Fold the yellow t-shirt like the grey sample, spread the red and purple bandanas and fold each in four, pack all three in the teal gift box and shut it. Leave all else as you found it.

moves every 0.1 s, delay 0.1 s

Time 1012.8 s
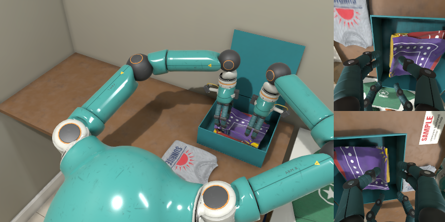C543 R576693435486599496452490413038t500472645i512527647m488527647e606649368 L552693448505599486548510587038t500528645i512473647m488473646e476647464

R500496500501500499500
hold
hold
R501498502502500499500t500496500i500504500m500504500 L497499504501500499500t500504500i500495500m500496500
R501496504503500498500t500494500i500506500m500506500 L494498508502500497500t500506500i500494500m500494500
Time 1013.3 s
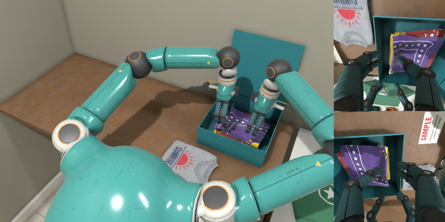C543 R576690435488599499452493412038t500472645i512527647m488527647e606648367 L552690448507599489548506588038t500528645i512473647m488473646e475645464

R501495504504500497500 L492498510502499496500
R501495505505500497500 L491498511502499496500
R501494506506501497500 L491498512502500495500
R501493507506501496500 L490498513503500495500
R501492507507500496500m500501500 L490497514503500494500
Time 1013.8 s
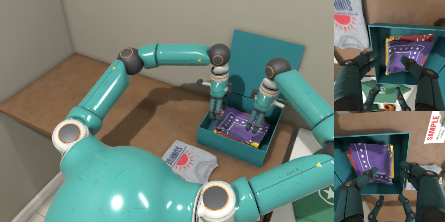C543 R576687438493599507452503413049t500466645i512532647m488532647e606647366 L548689453514599493547499588050t500534645i512467647m488467646e467645469

R500491508507500496500 L490497514503500494500e479496509
R500490509507501495500 L489498515503499494500
R499490510508500495500 L489497516503499493500
R500490511508500495500 L490498517504500493500
R500489511508501495500 L491497516504500493500
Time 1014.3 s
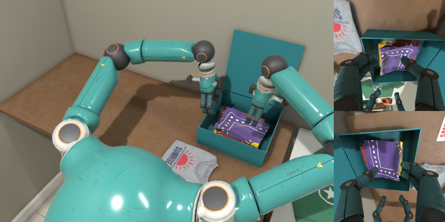C543 R577682443501598521452519414050t500466645i512532647m488533647e605645365 L542687462526597499546488588050t500534645i512467647m488467646e454644474

R499489512509501495500 L492498516504499493500
R499488513509500495500 L493498517504499492500
R499487513509500494500 L494499516504500492500
R499486514509501494500e497493501 L496499516504500492500
R498486515510501494500 L499499515504499492500
